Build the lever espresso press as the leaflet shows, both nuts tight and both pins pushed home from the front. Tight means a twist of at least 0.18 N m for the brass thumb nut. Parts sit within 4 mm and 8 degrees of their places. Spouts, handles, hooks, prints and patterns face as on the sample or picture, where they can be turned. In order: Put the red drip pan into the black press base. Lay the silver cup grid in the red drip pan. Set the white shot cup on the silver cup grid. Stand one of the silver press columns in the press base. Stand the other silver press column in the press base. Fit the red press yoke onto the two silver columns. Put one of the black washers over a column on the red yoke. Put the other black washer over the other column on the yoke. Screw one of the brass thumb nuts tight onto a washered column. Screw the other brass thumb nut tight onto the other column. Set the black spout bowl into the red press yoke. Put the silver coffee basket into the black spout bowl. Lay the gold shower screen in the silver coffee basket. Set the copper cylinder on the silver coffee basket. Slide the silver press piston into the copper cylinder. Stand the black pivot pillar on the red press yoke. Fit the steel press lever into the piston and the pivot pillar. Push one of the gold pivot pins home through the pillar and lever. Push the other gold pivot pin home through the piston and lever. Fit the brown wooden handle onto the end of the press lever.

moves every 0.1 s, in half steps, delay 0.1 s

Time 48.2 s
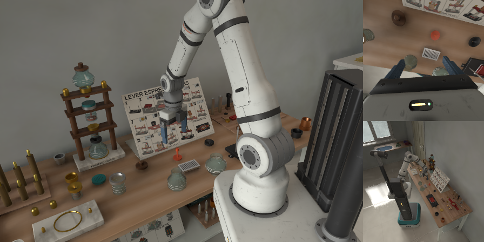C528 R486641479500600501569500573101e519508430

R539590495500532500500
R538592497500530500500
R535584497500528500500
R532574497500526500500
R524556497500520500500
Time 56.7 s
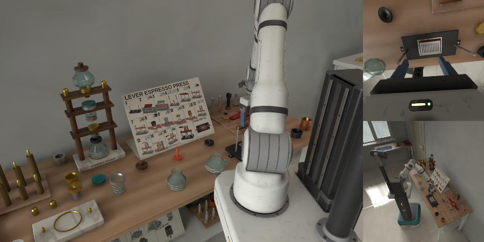C528 R567639509500600501588499547078e556513445

R409474439497512500494
R406490437499514501494
R406498434500514500494
R403502434500514500494
R403506434499514501500
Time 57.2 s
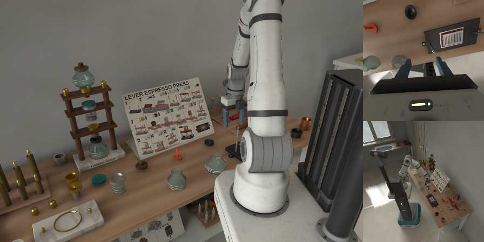C528 R543636493501600501593499536062e545506433

R405508435499514501500
R405510435499514501500
R403512434501514501500
R403512437501514501500
R403512437499514501500
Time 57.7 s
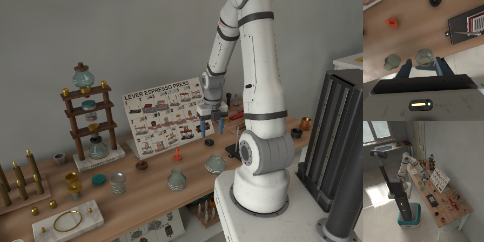C528 R518639476501600501597499524062e535503426

R403512437499514501500
R403512437499514501500
R403512437499514501500
R403512437499514501500
R403512437500514503500
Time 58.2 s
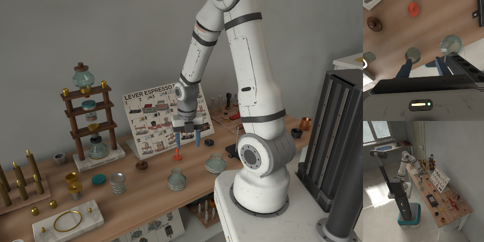C528 R493642460501600500599499512062e523504421

R402512435501514501500
R402512435500514500500
R401514437499514501500
R401514437499514501500
R401512437499514501500
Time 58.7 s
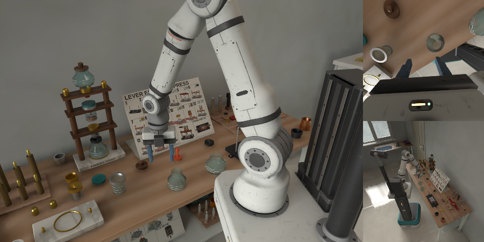C528 R468645444501600501600499499062e509507416

R401512437499514501500
R401512437499514501500
R401514437500514503500
R401514437500514503500
R401512437499514501500
